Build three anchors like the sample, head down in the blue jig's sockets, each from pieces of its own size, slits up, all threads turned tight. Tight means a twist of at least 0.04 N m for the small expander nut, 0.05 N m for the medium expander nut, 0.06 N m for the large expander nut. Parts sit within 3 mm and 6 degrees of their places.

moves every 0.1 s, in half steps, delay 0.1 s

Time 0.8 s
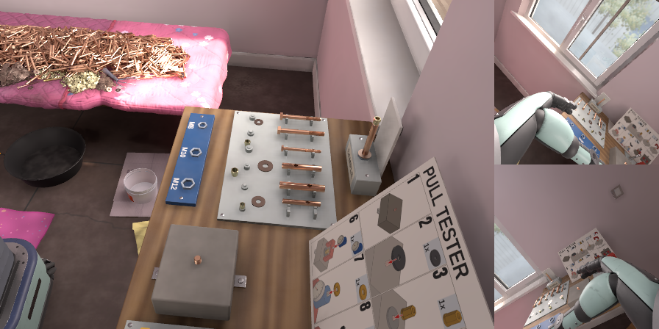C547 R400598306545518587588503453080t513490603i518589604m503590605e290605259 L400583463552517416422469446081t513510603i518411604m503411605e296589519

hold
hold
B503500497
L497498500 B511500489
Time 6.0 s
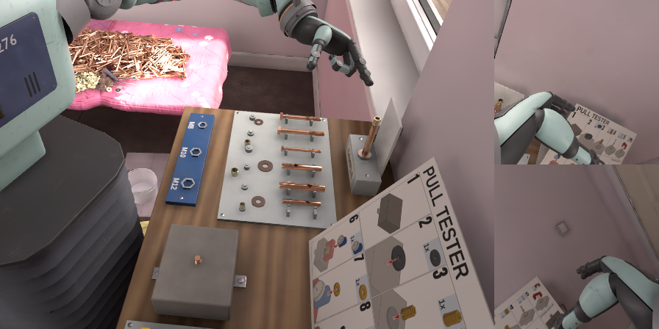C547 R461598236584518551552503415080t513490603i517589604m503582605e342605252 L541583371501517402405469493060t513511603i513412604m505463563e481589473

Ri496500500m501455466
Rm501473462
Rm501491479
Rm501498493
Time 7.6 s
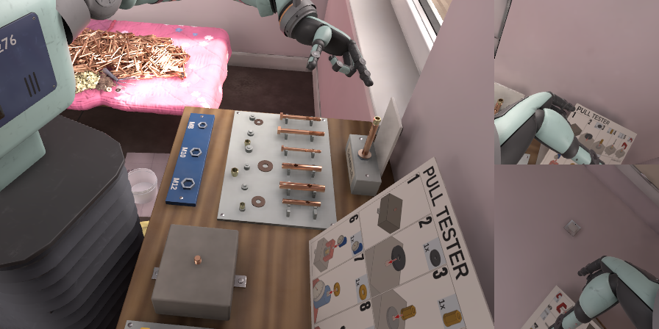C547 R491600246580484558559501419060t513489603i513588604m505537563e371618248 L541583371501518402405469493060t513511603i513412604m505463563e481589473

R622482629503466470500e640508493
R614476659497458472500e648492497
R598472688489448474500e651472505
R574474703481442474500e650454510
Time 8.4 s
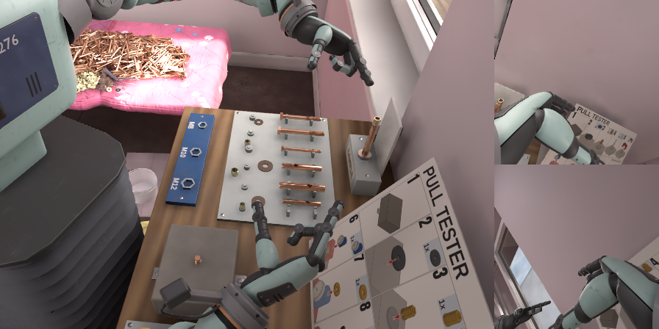C547 R520595325502487599593464494060t513489603i513588604m505537562e433601253 L541583371501517402405469493060t513511603i513412604m505463563e481589473

R465540619444436494500
R464546580440442499500
R468546545438450503500
R474542516441458503500
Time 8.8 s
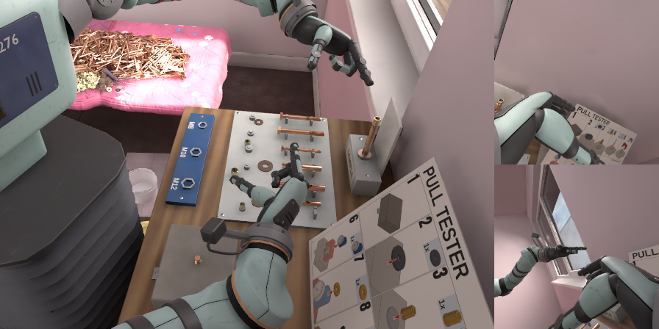C547 R512607344459528587583472548060t513489603i513588604m505537562e450581263 L541583371501517402405469493060t513511603i513412604m505463563e481589473

R482532496446468504500e539418544
R488520484454476504500
R493512480462484502500
R497504482471490501500
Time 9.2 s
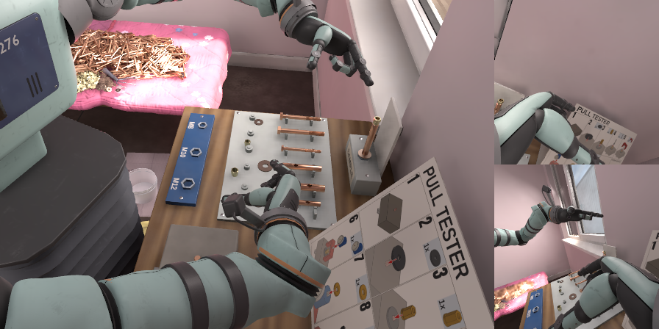C547 R509614341444553563572495569060t513489603i513588604m505537562e456566270 L541583371501517402405469493060t513511603i513412604m505463563e481589473

R497500490484494502500
R497498495
hold
hold
hold
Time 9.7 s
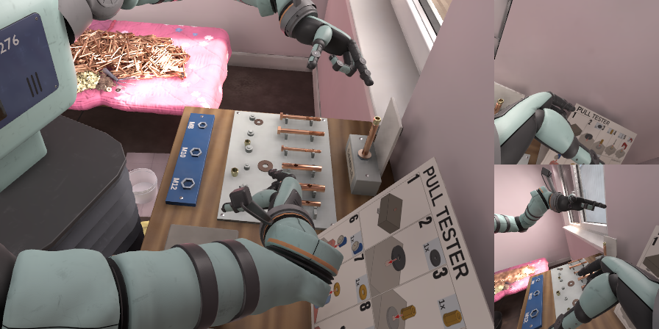C547 R509614339441557558570500571060t513489603i513588604m505537562e456564272 L541583371501517402405469493060t513511603i513412604m505463563e481589473

hold
R496496501
R494494499
R494494499
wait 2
R496502498t500502501i500497501 L497506507501506494500t500498501i500503501
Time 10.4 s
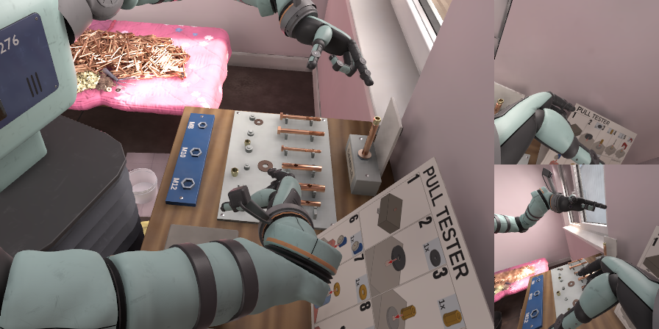C547 R509614339442557558570500571060t513489603i513588604m505537562e456563271 L541583371501517402405469493060t513511603i513412604m505463563e481589473

R496510498t500508501i500492501 L497520517503514488500t500492501i500508499
R496522501t500512501i500488501 L498540531508526480500t500490498i500512493
R496530501t500512501i500490500 L501554543512534472500t500488494i500512489e473502517
R497532500 L505560551513536466500i500510488e472570495
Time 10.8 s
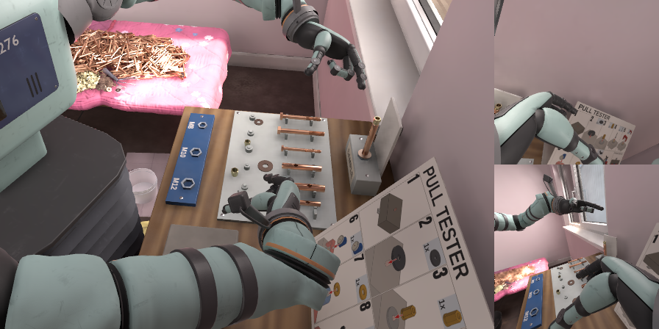C547 R509618339441557558570500571046t513497604i513577607m505537562e457567272 L541590376489522403402480506047t512504603i513425601m505463563e475588477

R497532500t500505499i500494499 L502562550512540465500i500510492e476612473
R497524500t500503498i500490499 L498564548512544465500t497502492i501510497e484604460
R498514497t500507499i500490500 L497564547512544462500
R496506498t500510500i500495500 L498564548512544462500t499501488i501505500
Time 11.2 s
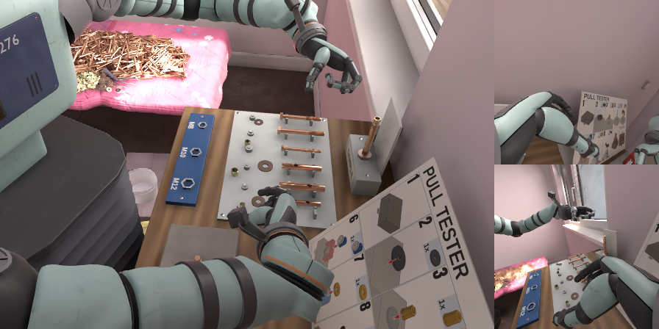C547 R509625339441557558570500571033t513506605i513567605m505537562e457571273 L541605388469536412406504535029t514492601i514437592m505463563e471609470

Rt500502500i500497500 L498564548513542463500t499494492i500504500
Rt500510499i501488498m500500498 L498562548514542465500t500490495
Rt500502500i500499500m500500499 L498564548514542465500t501490498
Rt500501500i500501500m500500501 L498564548514542465500t500495499
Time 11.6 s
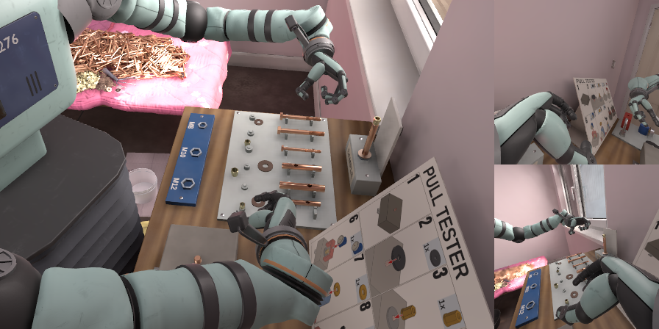C547 R509625339442557558570500571020t513515604i514558605m505537561e457571273 L541621399455553428426523563021t513486591i514442592m505463563e475613464

R497496500t500501500i499505501m500500501 L498564548514542465500
L496562550515542462500t500498500
Rt500501500 L496562550515542462500t501498500
L495562548514542465500t501498499i501504498m500500499
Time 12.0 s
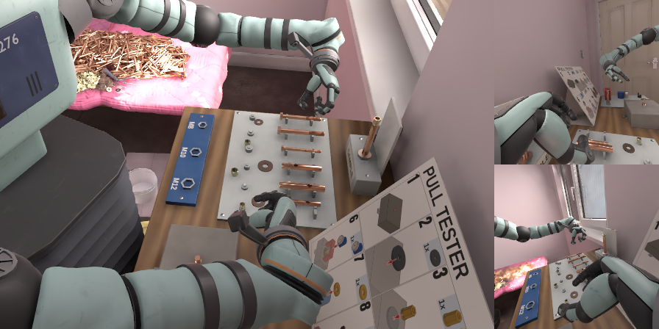C547 R509625339442557558570500571021t513516604i513562606m505537562e457571273 L541636411453572449457532584017t513481591i514442592m505463563e482612459

L495564548514542465500t500499500i500500499
L494562546516540467500t500499500i500499500
L494556543515536470500t500499500
L496540532511528475500m500500501
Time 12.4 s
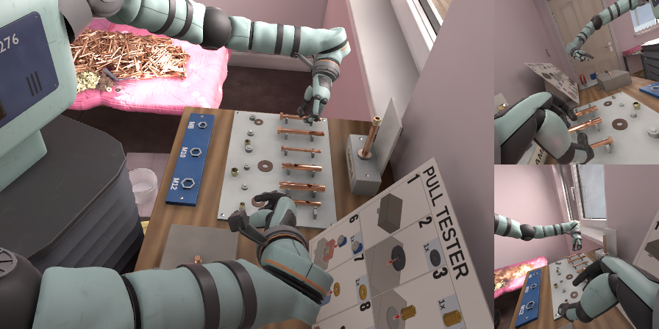C547 R509625339442557558570500571021t513516604i513562606m505537562e457571273 L541651423461587469493530595014t514480591i514442591m505463562e488611454

L497524520507520483500
L495510511
hold
hold
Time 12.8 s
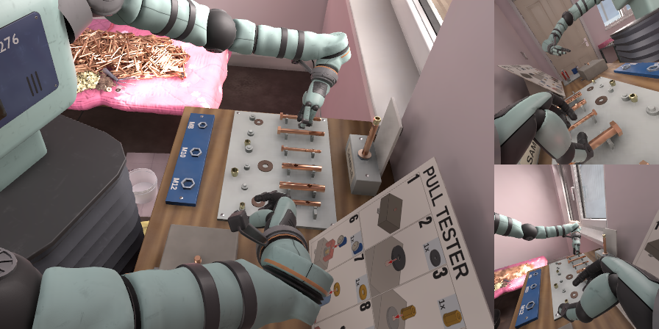C547 R509625339442557558570500571021t513516604i513562606m505537562e457571273 L541657427467592477508527596014t514479590i514442591m505463563e489611453

L499496498502500499500
hold
L496494498
hold
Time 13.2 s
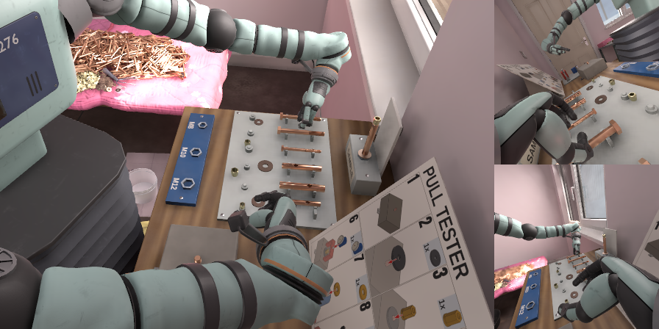C547 R509625339442557558570500571021t513516604i513562606m505537562e457571273 L541657427467592478508526596014t514479590i514442591m505463563e489611453

hold
hold
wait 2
L494494499
hold
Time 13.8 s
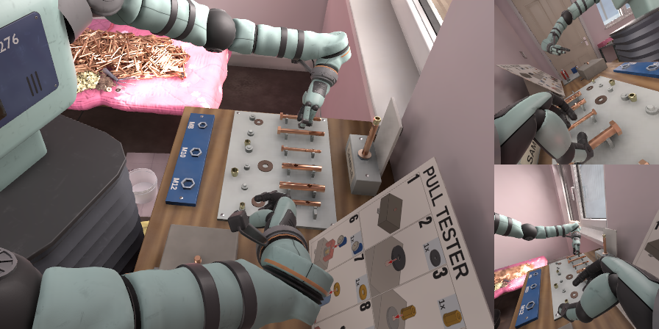C547 R509625339441557558570500571021t513516604i513562606m505537562e457571273 L541657427467592478508526596014t514479590i514442591m505463563e488611453

L496494498
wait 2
L497500500
L498506501
L501514504
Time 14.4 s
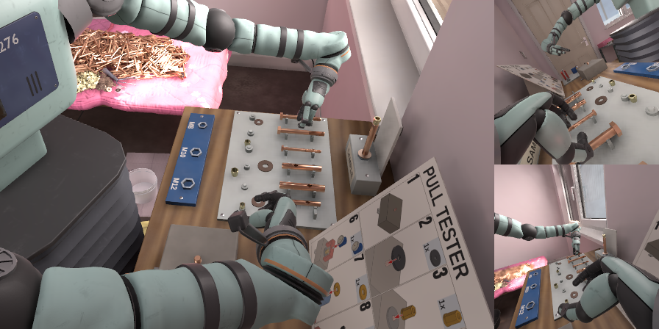C547 R509625339442557558570500571021t513516604i513562606m505537562e457571273 L541657427467592478508526596014t514479590i514442591m505463563e489611453

L501520504
L501524502
L501526502
L498520501
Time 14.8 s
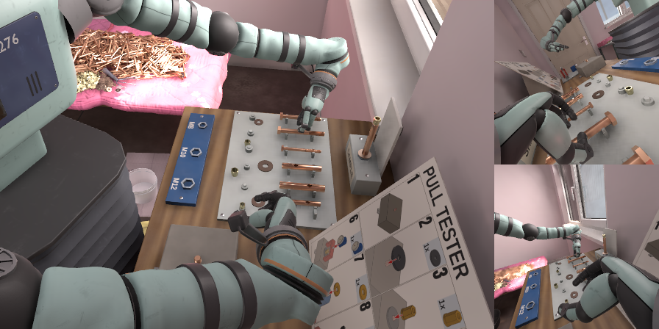C547 R509625339442557558570500571021t513516604i513562606m505537562e457571273 L542663428467592477508526596014t514479590i514442591m505463563e492611448

L496514498
L496508498
L497500500
hold
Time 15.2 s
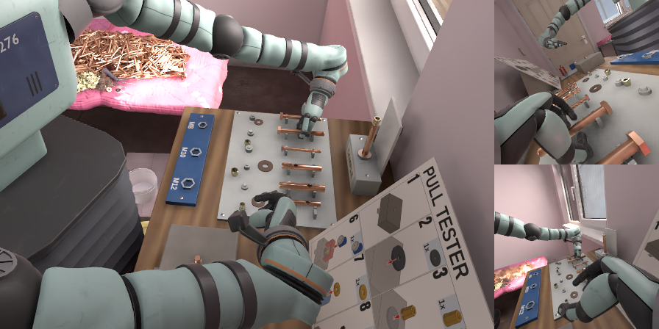C547 R509625339442557558570500571021t513516604i513562606m505537562e457571273 L542666428467592478508526596014t514479590i514442591m505463562e493611446

hold
Lt500497500i500503500
Lt500495500i500505500
hold
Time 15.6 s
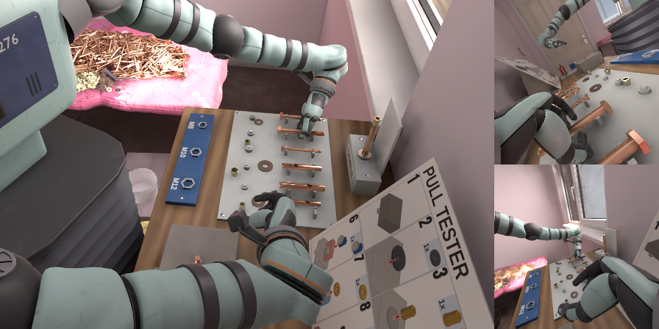C547 R509625339442557558570500571021t513516604i513562606m505537562e457571273 L542666428467592478508526596012t514478590i514443591m505463562e493611446

Li501505500
Li501505500
Lt501499500i501505500
Lt500498500i500505500
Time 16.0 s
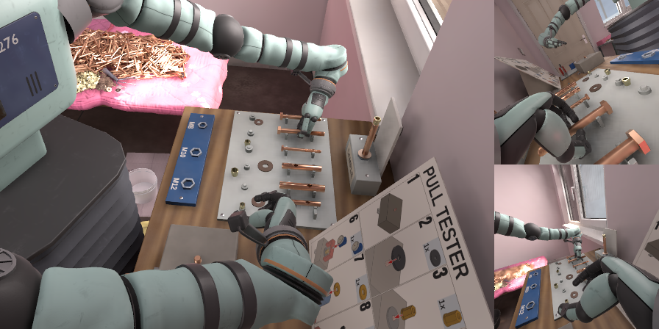C547 R509625339442557558570500571021t513516604i513562606m505537562e457571273 L542666428467592478508526596005t514474590i515449592m505463562e493611446

Lt500497500i500505500
Lt500499500i499500500
Lt500500499i500502498m500500499
Lt501498498i501504497m500500497
Lt501495497i501507496
Li501506497m500500497
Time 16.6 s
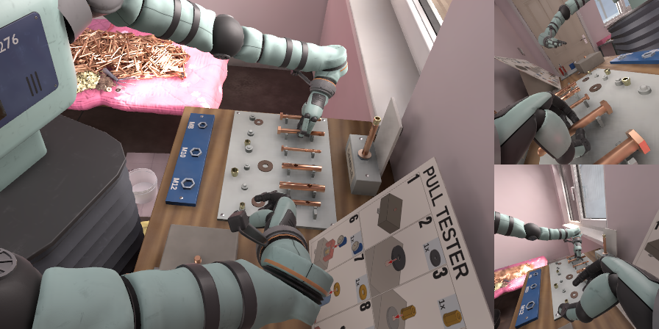C547 R509625339441557558570500571021t513516604i513562606m505537562e457571273 L542667428467592478508526596002t515472590i515452591m505463560e493611446

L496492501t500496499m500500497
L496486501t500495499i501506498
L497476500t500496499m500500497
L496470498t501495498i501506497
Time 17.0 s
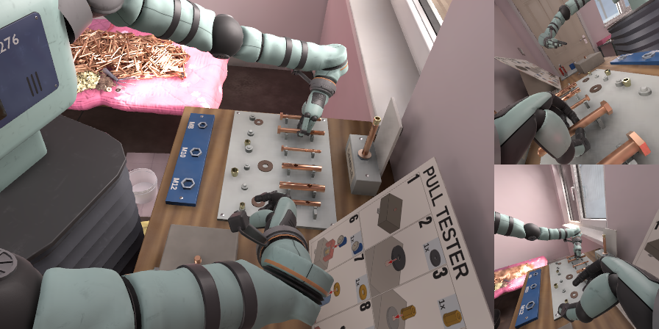C547 R509625339441557558570500571021t513516604i513562606m505537562e457571273 L542664428467592478508526596002t514472590i515453592m505463557e492611448

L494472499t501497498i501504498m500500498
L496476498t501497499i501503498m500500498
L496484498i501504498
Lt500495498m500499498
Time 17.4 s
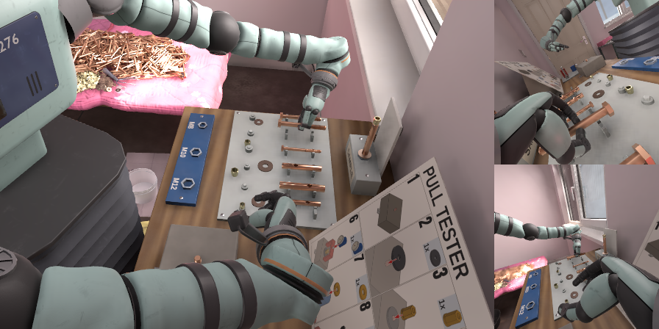C547 R509625339442557558570500571021t513516604i513562606m505537562e457571273 L542661428467592478508526596003t515473590i516453592m505463554e491611450

hold
Lt501494497i501505497
L496494498499500498500
L486490490497502492500t501493498i501507497
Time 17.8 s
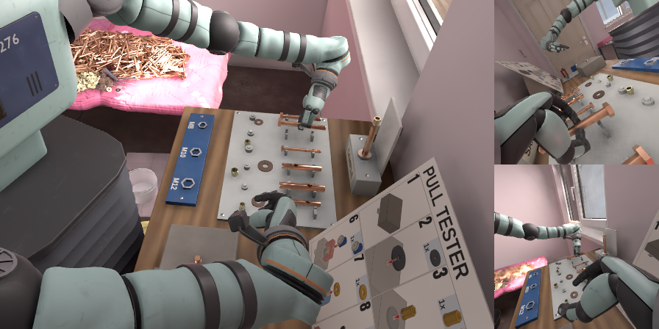C547 R509625339441557558570500571021t513516604i513562606m505537562e457571273 L542660428467592478508526596002t515472590i516453592m505462553e490611451

L470484482494504485500
L450478472487508472500
L432470460482512461500e406554538
L420466454480514455500e397560525
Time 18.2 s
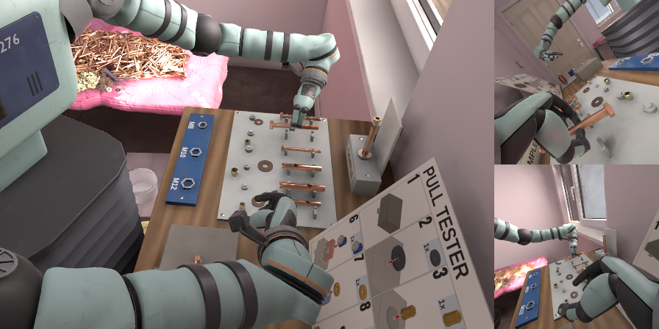C547 R509625339441557558570500571021t513516604i513562606m505537562e457571273 L533657422485595472519531593002t514472591i516454592m505462553e474619459

L416468452479514454500e397558507
L418472451476514453500
L419478452476514453500
L419484452478514452500
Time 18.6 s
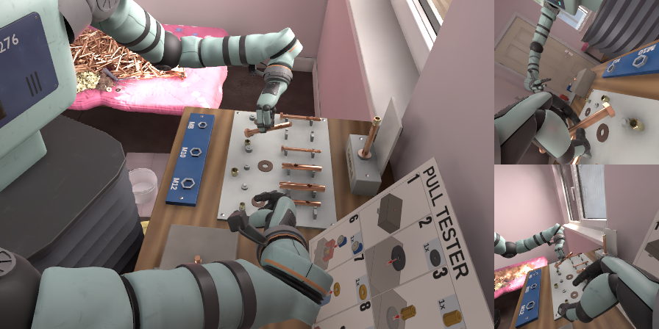C547 R509625339441557558570500571021t513516604i513562606m505537562e457571273 L516651411515589457541534585002t514472591i516454592m505462553e451632459

L418486451478516452500
L419488449478516452500e406544437
L419490449478516452500e405538426
L419492449478516452500e405522436
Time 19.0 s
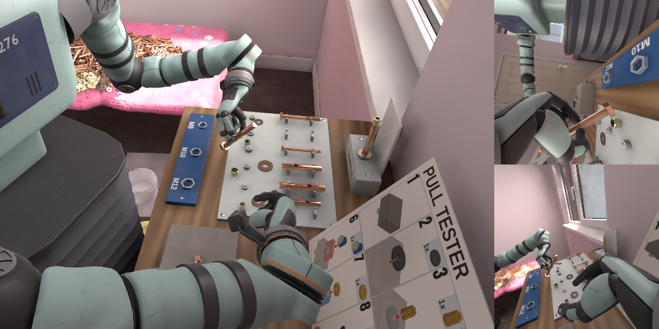C547 R509625339441557558570500571021t513516604i513562606m505537562e457571273 L500648400540570441561527574002t514472591i516454592m505462553e430641446

L419498449479516454500e403502454
L422506450479514454500e403488468
L426510452479514454500e410482474
L438514461482512461500e431482476
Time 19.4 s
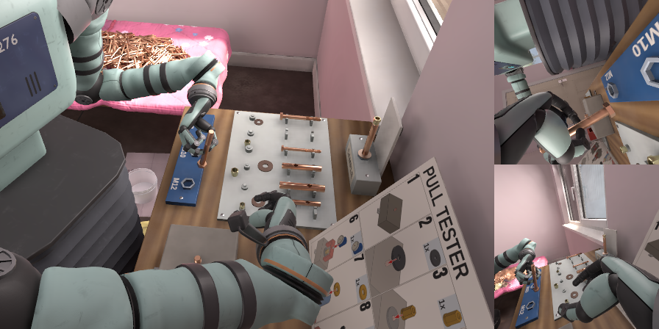C547 R509625339441557558570500571021t513516604i513562606m505537562e457571273 L484648389554543428576513564002t514472591i516454592m505462553e408639437

L453514469487510472500e453484482
L473512483492506486500e477490495
L488510494497504495500e494496505
L494504499499502498500e500498507
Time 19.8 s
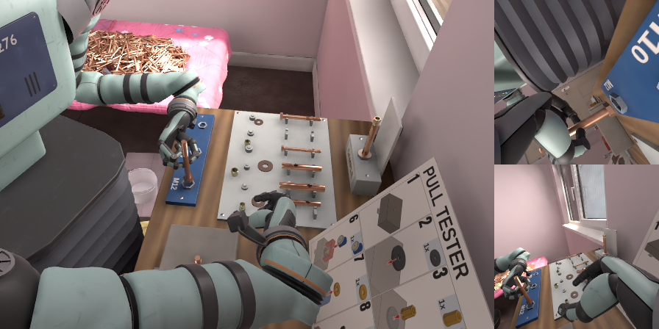C547 R509625339441557558570500571021t513516604i513562606m505537562e457571273 L477651384555531423580507560002t514472591i516454592m505462553e401637435

hold
L497498500
hold
hold
hold
